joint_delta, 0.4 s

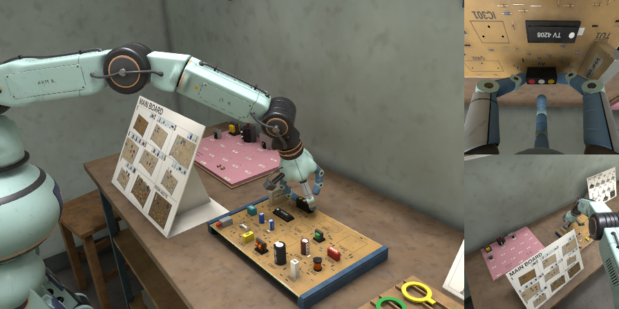R joints 35 75 41 20 47 -110, 634 -400 61, 33 2 -94, 43 89 17, 46, tips 0 -34 146, 29 17 146, -21 12 144. Torso joints 311. Base. Camera 5 -1162 626, 44 80 -40, 85 -52 -9

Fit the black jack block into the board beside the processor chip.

R500502499500499500507t500495500i504502500m496502500 B500500500
